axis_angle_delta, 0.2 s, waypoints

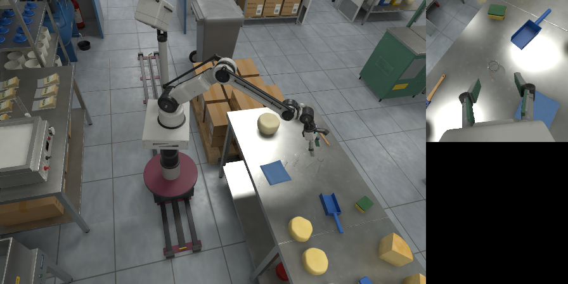R 898 -354 1083, 44 -31 -84, -58 -82 0, 78. Base. Camera 140 -1288 2308, 9 62 -78, 100 -4 8

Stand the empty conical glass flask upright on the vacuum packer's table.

position: 1.0 0.2 -0.2; rotation: -0.18 -0.66 0.73 0.5
base: 0.0 0.0 0.0
